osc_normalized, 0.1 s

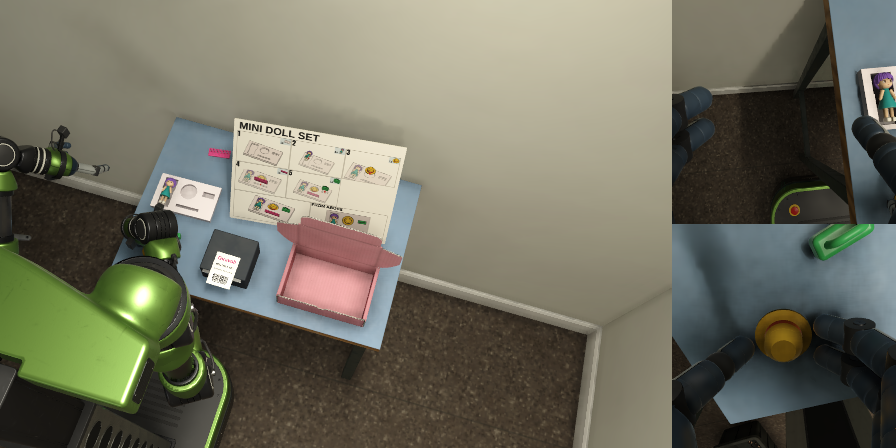R 353 2 823, 0 0 -100, -20 -98 0, 40, tips 0 -29 146, 12 28 147, -12 28 147. L 481 190 973, 56 -10 -82, -16 -99 0, 94, tips 0 56 145, 12 -55 147, -12 -55 146. Base. Camera -129 -522 2477, 38 5 -92, 27 -96 6

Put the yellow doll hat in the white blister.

[0.000, 0.000, 0.000, 0.000, 0.000, 0.000, 0.48, 0.000, 0.035, 0.000, 0.000, -0.032, 0.000, 0.000, -0.038, 0.000, 0.000, 0.000, 0.000, 0.000, 0.000, 0.000, -0.50, 0.000, 0.000, 0.000, 0.000, 0.000, 0.000, 0.000, 0.000, 0.000, 0.000, 0.000, 0.000]
